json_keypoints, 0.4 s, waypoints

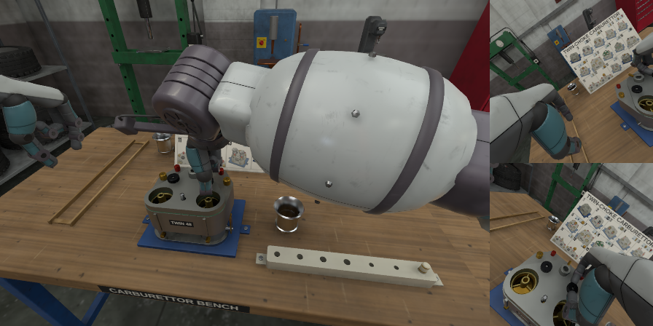R 737 -8 962, -6 -1 -100, 98 19 -6, 6, tips 25 38 132, 27 76 135, 9 54 85. L 702 279 1043, 1 0 -100, -100 3 -1, 23, tips 22 -28 153, 22 -89 155, 9 -54 92. Camera 385 -147 1284, 80 14 -59, 16 -99 -1
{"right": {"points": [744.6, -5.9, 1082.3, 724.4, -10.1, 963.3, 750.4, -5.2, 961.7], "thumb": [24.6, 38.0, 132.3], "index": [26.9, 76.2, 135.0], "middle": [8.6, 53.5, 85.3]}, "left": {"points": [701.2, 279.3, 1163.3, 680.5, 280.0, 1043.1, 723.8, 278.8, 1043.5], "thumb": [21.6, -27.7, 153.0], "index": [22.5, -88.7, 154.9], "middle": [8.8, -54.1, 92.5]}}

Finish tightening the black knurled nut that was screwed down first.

{"right": {"points": [743.1, -8.3, 1082.8, 726.2, -7.4, 963.6, 746.2, -8.0, 962.4], "thumb": [26.0, 54.7, 125.6], "index": [29.9, 58.6, 126.5], "middle": [8.6, 54.1, 79.9]}, "left": {"points": [701.0, 279.7, 1163.3, 680.3, 280.3, 1043.1, 723.6, 279.2, 1043.5], "thumb": [21.9, -27.3, 153.0], "index": [22.4, -88.5, 154.9], "middle": [8.8, -54.1, 92.6]}}
